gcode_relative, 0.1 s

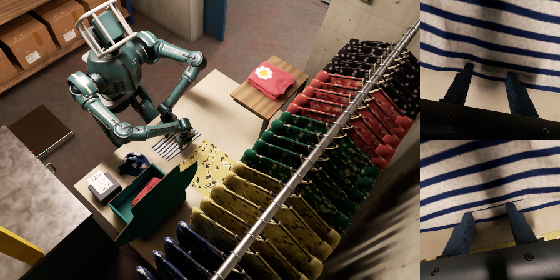R 495 24 14, -6 0 -100, 5 100 0, 46. L 374 27 14, 7 0 -100, -5 -100 0, 45. Base. Camera 1176 -590 1501, -34 42 -84, 75 66 3

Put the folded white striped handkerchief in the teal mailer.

T1 G91 G1 X0.0 Y0.0 Z0.0 A0.0 B0.2 C0.0 S45.6
